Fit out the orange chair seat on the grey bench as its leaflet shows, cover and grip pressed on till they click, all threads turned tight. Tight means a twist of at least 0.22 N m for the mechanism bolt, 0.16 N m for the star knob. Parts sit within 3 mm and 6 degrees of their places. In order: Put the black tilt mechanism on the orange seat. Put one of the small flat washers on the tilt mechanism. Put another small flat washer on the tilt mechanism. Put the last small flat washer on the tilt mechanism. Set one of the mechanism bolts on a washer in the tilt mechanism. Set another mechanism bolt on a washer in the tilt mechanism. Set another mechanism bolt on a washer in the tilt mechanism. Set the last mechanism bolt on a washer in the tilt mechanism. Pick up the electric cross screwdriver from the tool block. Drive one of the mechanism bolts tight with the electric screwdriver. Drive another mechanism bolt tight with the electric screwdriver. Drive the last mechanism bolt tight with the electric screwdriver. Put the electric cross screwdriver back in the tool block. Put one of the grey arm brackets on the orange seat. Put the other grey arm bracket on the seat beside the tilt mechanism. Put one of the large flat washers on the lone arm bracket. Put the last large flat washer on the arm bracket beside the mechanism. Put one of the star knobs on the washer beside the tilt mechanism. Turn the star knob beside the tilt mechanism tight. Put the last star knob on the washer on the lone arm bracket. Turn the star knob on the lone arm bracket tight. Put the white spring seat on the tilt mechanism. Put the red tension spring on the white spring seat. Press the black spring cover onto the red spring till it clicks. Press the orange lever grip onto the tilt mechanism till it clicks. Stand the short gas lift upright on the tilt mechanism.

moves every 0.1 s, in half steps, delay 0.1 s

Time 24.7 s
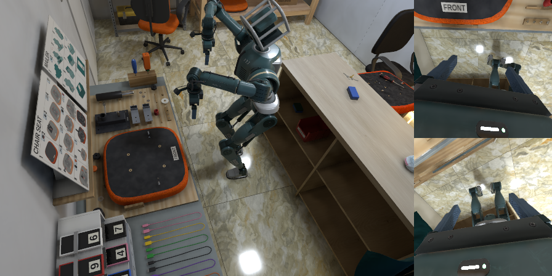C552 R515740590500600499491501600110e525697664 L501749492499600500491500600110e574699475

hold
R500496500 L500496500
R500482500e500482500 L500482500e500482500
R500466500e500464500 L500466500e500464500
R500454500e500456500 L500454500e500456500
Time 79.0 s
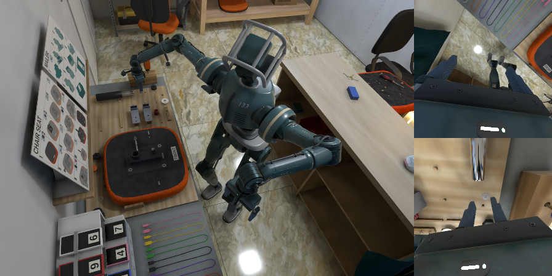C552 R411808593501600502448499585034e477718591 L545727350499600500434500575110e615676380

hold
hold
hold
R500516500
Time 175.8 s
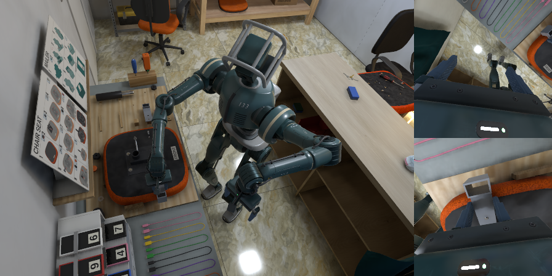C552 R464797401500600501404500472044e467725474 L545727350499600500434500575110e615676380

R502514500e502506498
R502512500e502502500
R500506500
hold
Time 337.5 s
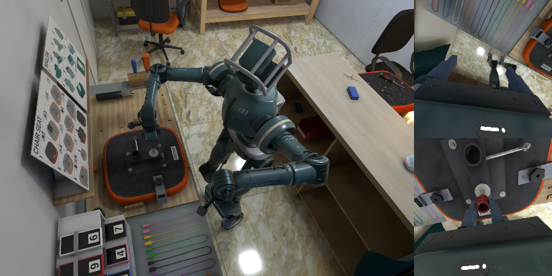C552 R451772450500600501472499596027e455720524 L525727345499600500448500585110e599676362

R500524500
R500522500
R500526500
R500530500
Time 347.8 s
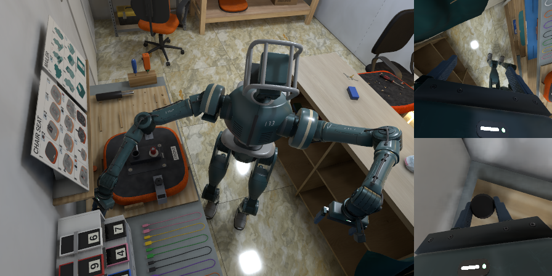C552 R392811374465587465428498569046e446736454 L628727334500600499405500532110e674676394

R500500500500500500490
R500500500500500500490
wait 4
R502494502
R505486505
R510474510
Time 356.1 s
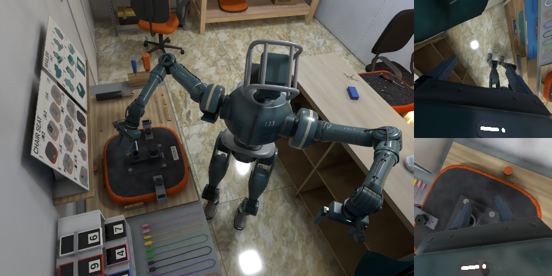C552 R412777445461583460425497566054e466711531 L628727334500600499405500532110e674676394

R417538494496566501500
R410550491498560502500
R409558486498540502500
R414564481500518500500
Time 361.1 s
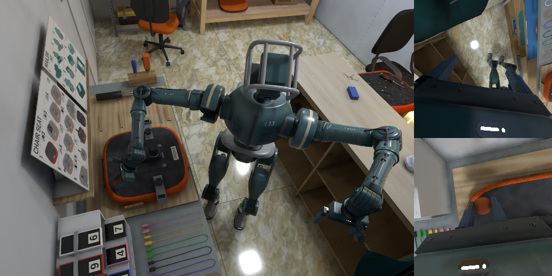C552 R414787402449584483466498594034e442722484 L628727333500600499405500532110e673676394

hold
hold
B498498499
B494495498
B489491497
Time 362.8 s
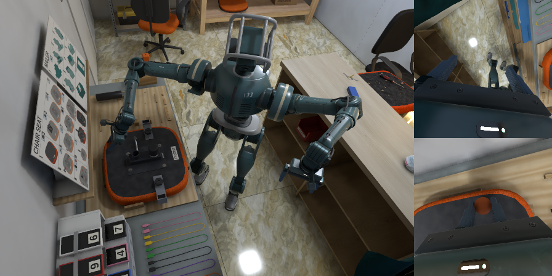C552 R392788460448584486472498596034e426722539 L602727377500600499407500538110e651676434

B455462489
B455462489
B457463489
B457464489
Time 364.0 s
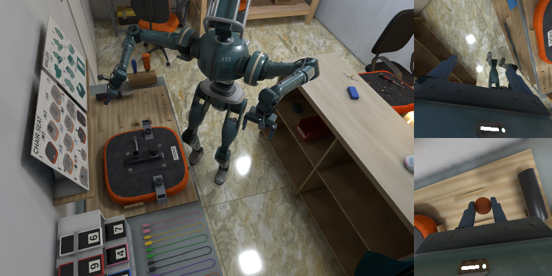C552 R369787539447584491481499598034e410722615 L571726438500600499411500546110e625676491

B486487497
B490491498
B494495498
hold
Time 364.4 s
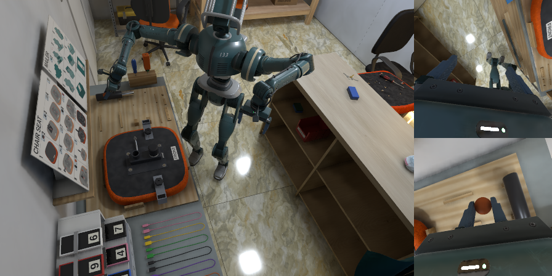C552 R367788550447584491482499598034e408722626 L567726447500600499412500547110e622676499

hold
hold
hold
hold
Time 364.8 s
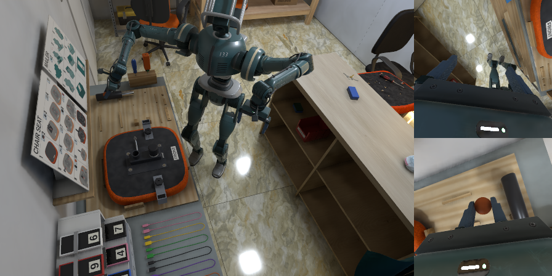C552 R367787551447584492482498598034e408722626 L567727447500600499412500547110e621676499

R512498484
R524498464500498498500
R541496443
R553494427501498496500
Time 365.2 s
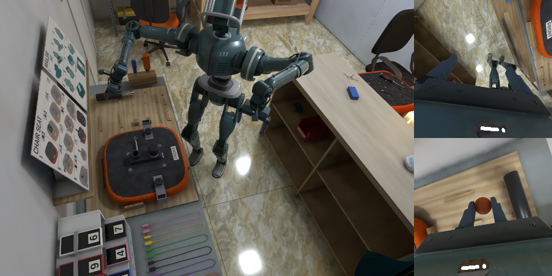C552 R369787547447584491482499598034e407722624 L567727447500600499412500547110e621676499

R562494413501496496500
R565494408501496496500
R565492408501496496500e498500407
R567492408501496496500e504500407
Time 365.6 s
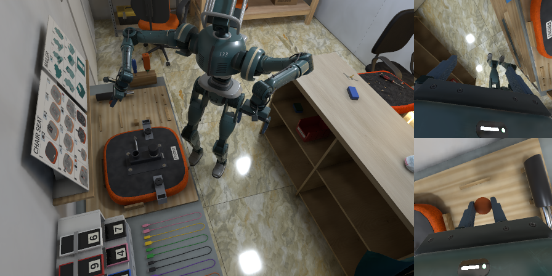C552 R382786529450586491480499598034e405724607 L567727447500600499412500547110e621676499

R567492406499496496500e511502404
R567494406499496496500e516500405
R568492404501496496500
R567492406501496496500
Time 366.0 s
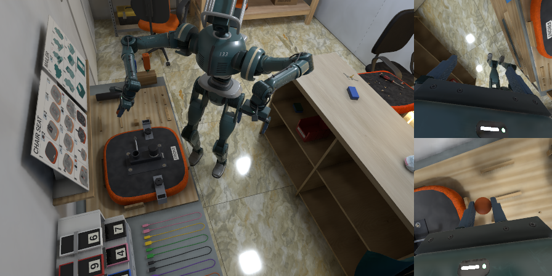C552 R397785508453587489477499597034e407723586 L567727447500600499412500547110e621676499

R567492406501496496500
R565492408501496496500
R562492413498496498500e548494418
R556494422498496498500
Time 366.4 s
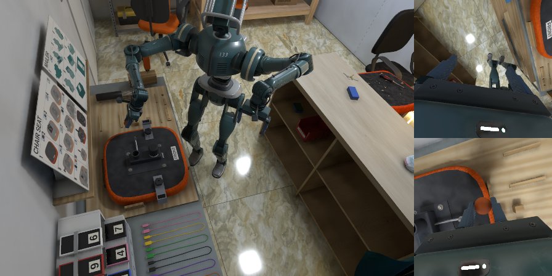C552 R411783488456589490474499597034e416725565 L567727447500600499412500547110e621676499

R544494440
R529498461500498498500
R512498482
R503500495
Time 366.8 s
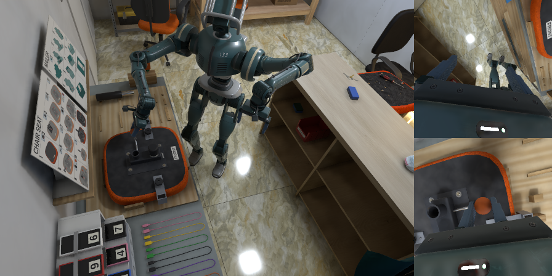C552 R421782475457590489472499596034e425724553 L567727447500600499412500547110e621676499

hold
hold
R498512500
R498524502
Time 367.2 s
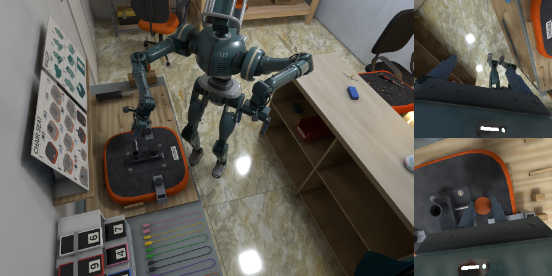C552 R422782474457590488472499596034e426724552 L567727447500600499412500547110e621676499

R498526502
R498522500
R500520500
R500518500
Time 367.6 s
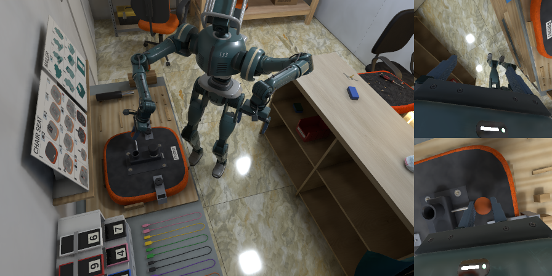C552 R421787474457590488472499596034e426727552 L567727447500600499412500547110e621676499

R500514500
R500514500
R500514500
R500520500
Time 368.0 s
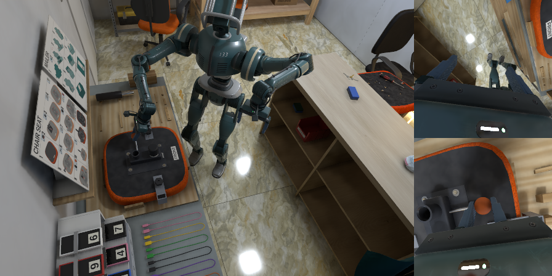C552 R421790474457589488472499596034e427728552 L567726447499600499412500547110e621676499

R500526500
R500530500
hold
hold
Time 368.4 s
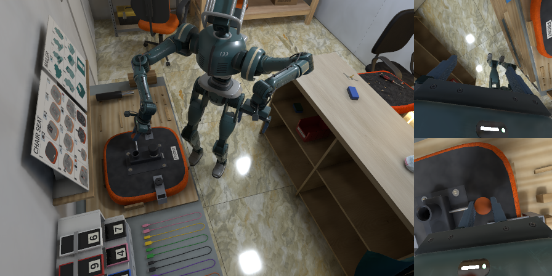C552 R421790474456589488472499596034e427729552 L567726448499600499412500547110e621676499

R500522500
R500514502
R500504502
R500498500
R500496500
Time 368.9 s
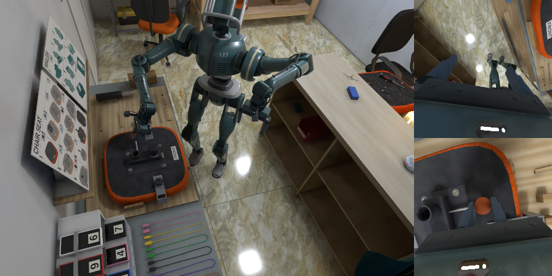C552 R421790474457589488472499596034e427729552 L567727447500600499412500547110e621676499

hold
hold
R500496500500500500514
hold
hold
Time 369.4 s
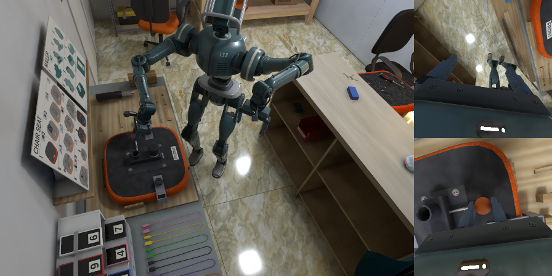C552 R421790474457590488472499596039e427729552 L567727447500600499412500547110e621676499

hold
R500490500
R500470500e498478500
R500448502500498500524
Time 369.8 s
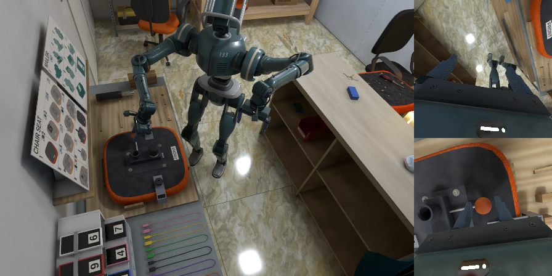C552 R421789474457590488472499596048e426728552 L567727447500600499412500547110e621676499

R497430505500496500500
R487442524504482501500
R471476547510458502500
R461504565516440503500
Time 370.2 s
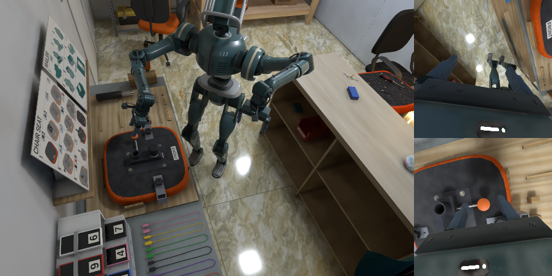C552 R420776476458590487466498594070e423721555 L567727447500600500412500547110e622675499

R460516571516436503500e446494589
R460520573516436503500e451492594
R462520570514436503500
R462520570513436505500
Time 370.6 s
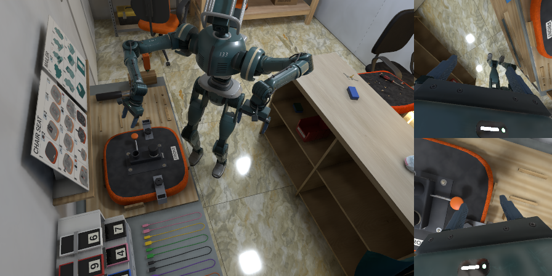C552 R411778491464591478428488568072e411720574 L567727447500600499412500547110e621676499

R460522573515436505500
R459524575516436503500
R461522575516436503500
R462522574515436505500e495496579
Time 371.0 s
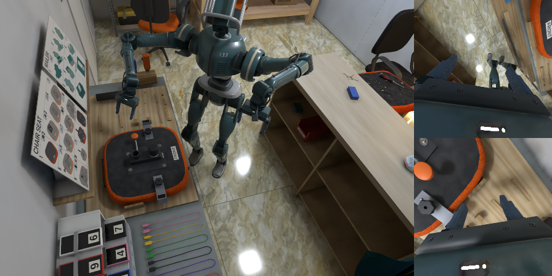C552 R403783507474592472405480525072e405721595 L567727447500600499412500547110e621676499

R462522572515436505500
R462522574515436505500
R462522574516436503500
R462520572516436503500
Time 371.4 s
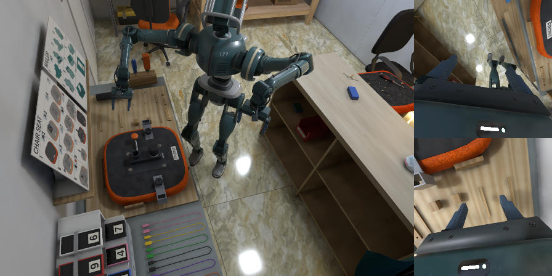C552 R394787523484595473406477475072e405721612 L567727447500600499412500547110e621676499

R462520574513434505500
R464520574513434505500
R462522574515434505500
R460522573515434505500
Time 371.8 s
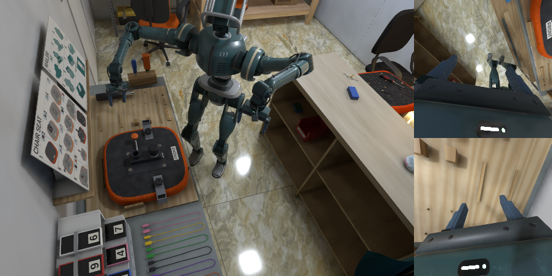C552 R386792539494597478429480432072e407721622 L567727447500600499412500547110e621676499

R461520575515436505500
R461520577515436505500
R459520577515436505500
R459522577516436503500
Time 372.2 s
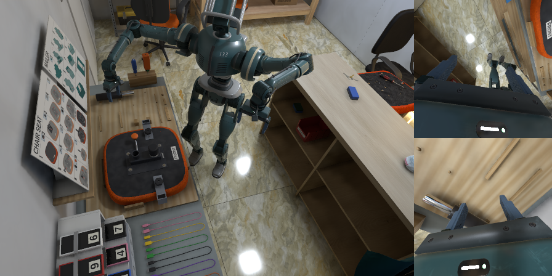C552 R378796556499599487470488405072e408722628 L567727447500600499412500547110e621676499

R457522577514436503500
R462518570513444505500
R472514553509456504500
R483508531506472501500
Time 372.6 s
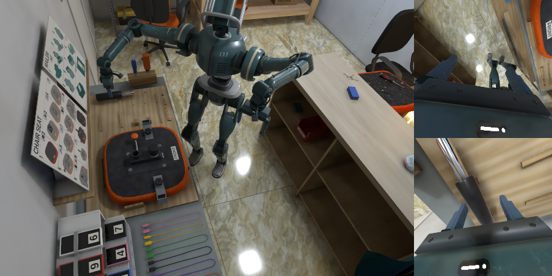C552 R369801573500600498515498401072e410722631 L567727447500600499412500547110e621676499

R491504512504488501500
hold
hold
hold
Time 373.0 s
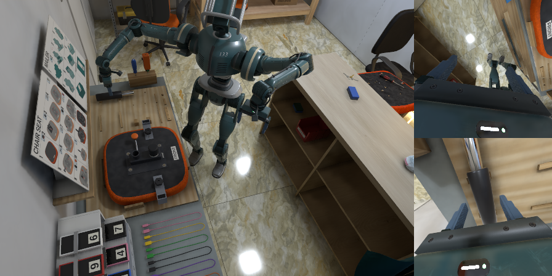C552 R366802577500600501528501404072e410722632 L567727447500600499412500547110e621676499

hold
hold
R500500498
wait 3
R500522500
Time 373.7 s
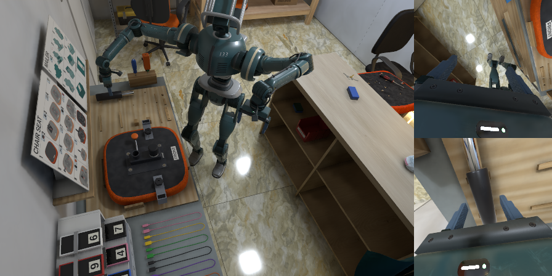C552 R366802576500600501528501404072e410722632 L567727447500600499412500547110e621676499

R498544500
R498552500
R498550500
R500540502e493502484
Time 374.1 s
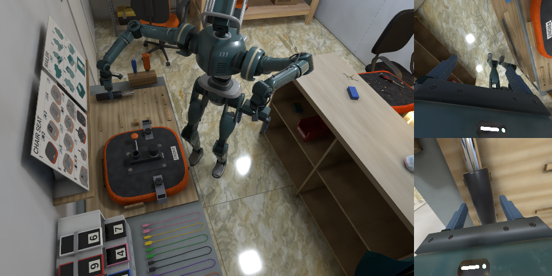C552 R366809576500600501528501404072e409723629 L567727447500600499412500547110e621676499

R500526500
R498512500
hold
hold
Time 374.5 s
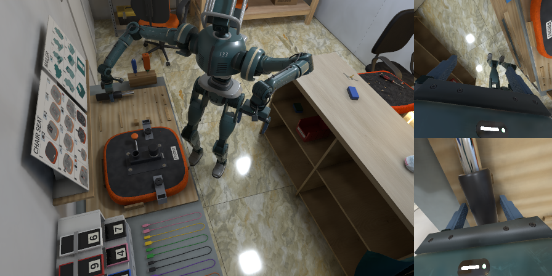C552 R366815577500600501528502404072e408724626 L567727447500600499412500547110e621676499

R500498498500500500460
R500498500500500500460
R500500500500500500460
R500500500500500500460
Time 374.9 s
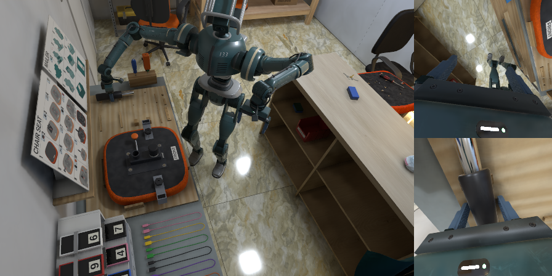C552 R366815577500600501528502404059e408724626 L567727447500600499412500547110e621676499

R500500500500500500460
R500500500500500500490
R500500500500500500490
R500500500500500500490
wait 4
R500488500
R502476500
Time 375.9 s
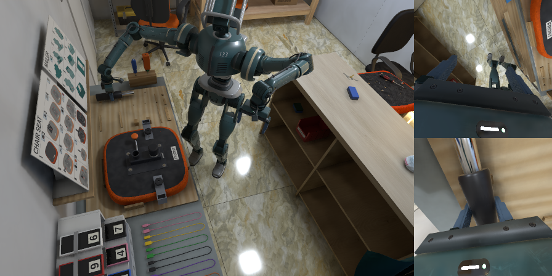C552 R366815576500600501528502404049e408724626 L567727447500600499412500547110e621676499

R500458498
R504444501
R514426503
R526416502498500502500
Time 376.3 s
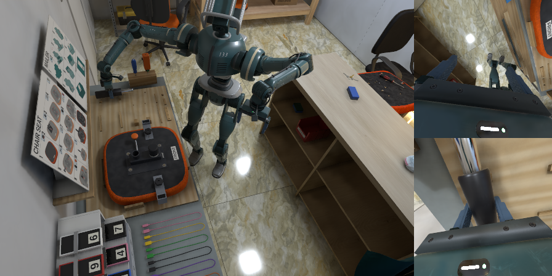C552 R367809577500600502528502404049e409723630 L567727447500600499412500547110e621676499

R544418485494498507500
R557426463493496513500
R555436436489492520500
R545446414485492523500
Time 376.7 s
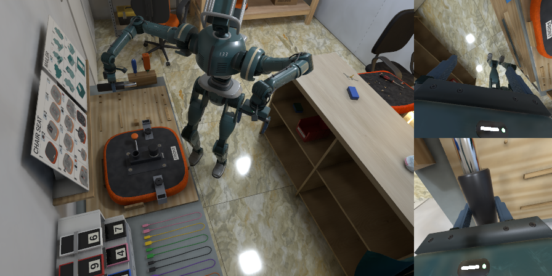C552 R375792573494600498529500404049e412720638 L567727447500600499412500547110e621676499

R540454402482492525500
R538454400482490527500
R538456400482490529500
R536456401482492527500
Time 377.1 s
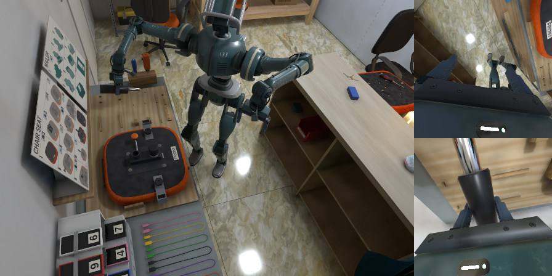C552 R384783553476596485536495407049e410720634 L566727447500600499412500547110e621676499

R536456399484492527500e477496436
R534456399483490529500e480494430
R536456401483490529500e485494425
R538454400482490529500e489494418
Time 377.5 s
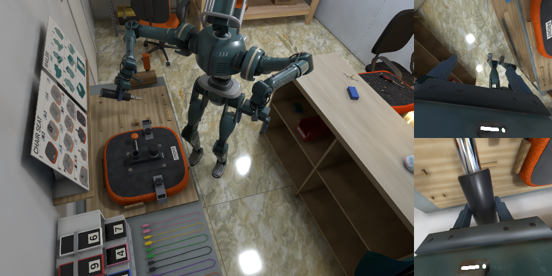C552 R391774531458586471543492410049e406719621 L566727447500600499412500547110e621676499

R536454401482492527500
R536454401484492527500
R536452399483490529500
R538454402482490529500
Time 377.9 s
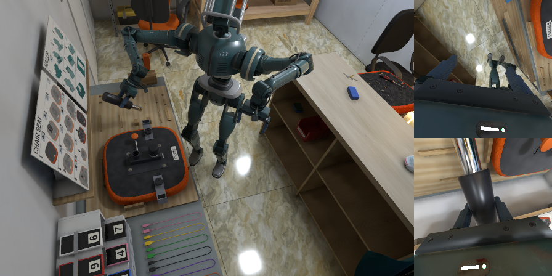C552 R399765508443571458551490415049e405719602 L567727447500600499412500547110e621676499

R538452402482492529500
R537452404483492529500
R540452402483490529500e527492414
R540454402482490529500e532490417
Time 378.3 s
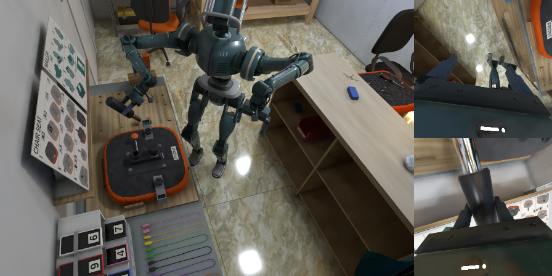C552 R407756486433551446559491419049e408719581 L567727447500600499412500547110e621676499

R537452404482492529500
R539452404483492529500
R539454404483490529500
R540460402482490529500
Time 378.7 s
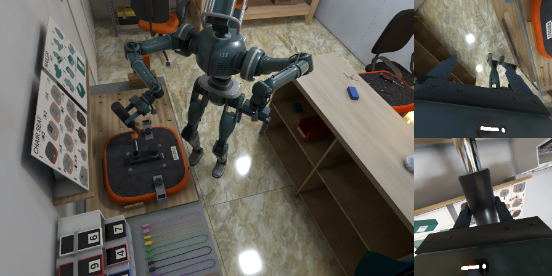C552 R416747465429529436565494425049e417718563 L567727447500600499412500547110e621676499

R539474406483492529500
R537488412484492527500
R525508440490494518500
R510524473496498509500
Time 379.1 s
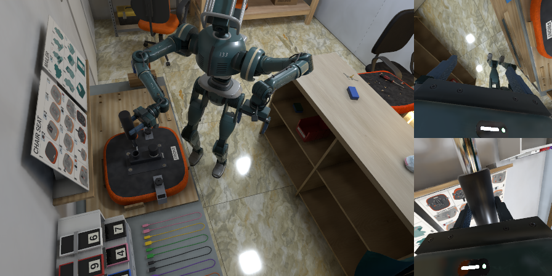C552 R425742443430505429571499430049e430721548 L567727447500600499412500547110e621676499

R499518494
R498506502500500502500
hold
hold
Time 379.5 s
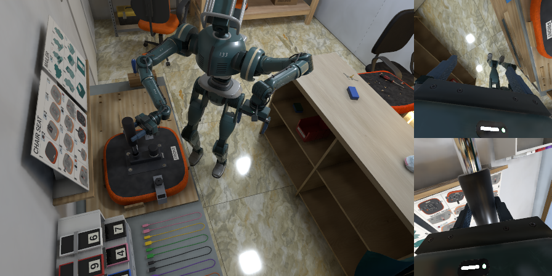C552 R426746440431501428572501431049e434724545 L566727447500600499412500547110e621676499

hold
hold
R500494502
R499492504
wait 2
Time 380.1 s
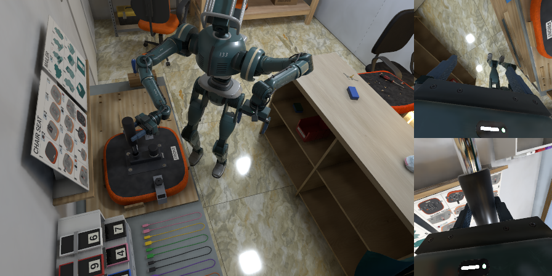C552 R426745440431501428572501431049e433724545 L567727447500600499412500547110e621676499

hold
R500506500
R500516500
R502520500
R502514500
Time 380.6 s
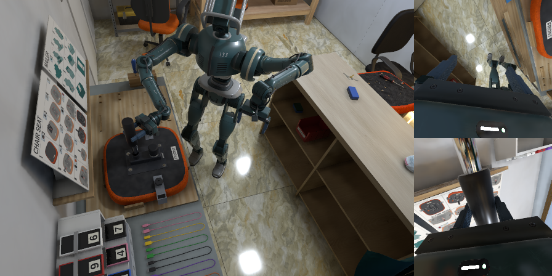C552 R426747440430501428572501430049e434725545 L567727447500600499412500547110e621676499

R502510500
R502508502
R502506502
R500500502500500502500
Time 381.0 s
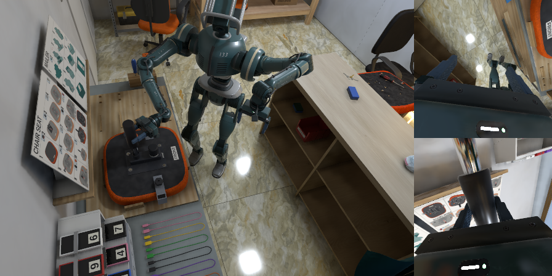C552 R426751440431501428572501431049e434727545 L567727447500600499412500547110e621676499

hold
hold
hold
R500512502e505502495
R500526502e507510495
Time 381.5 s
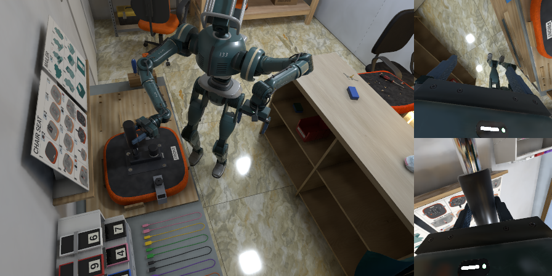C552 R426751440431500428572501431049e434728545 L567727447500600499412500547110e621676499

R500526500e507512497
R500512500
R500504502
R502504502
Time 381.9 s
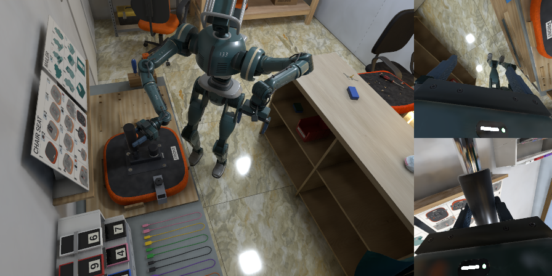C552 R426756440431500428572501431049e436729544 L567727447500600499412500547110e621676499

R500506502
hold
hold
R500502500500500500523
R502498502
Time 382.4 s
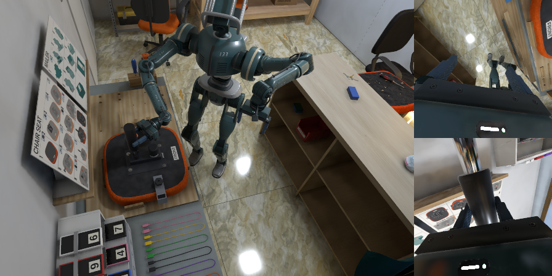C552 R426756440431499428572501431049e436730544 L567727447500600499412500547110e621676499

R513498515
R529498529
R544496544
R554488555
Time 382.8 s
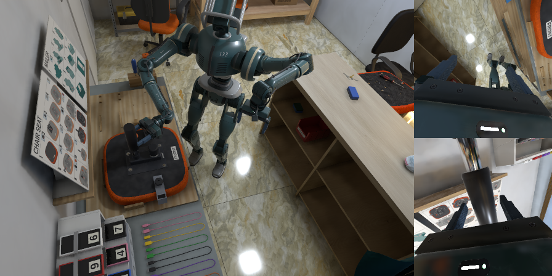C552 R430756445431500428572501431072e434729545 L567727447500600499412500547110e621676499

R555470557
R552452554e489470506
R549442549
R543440546
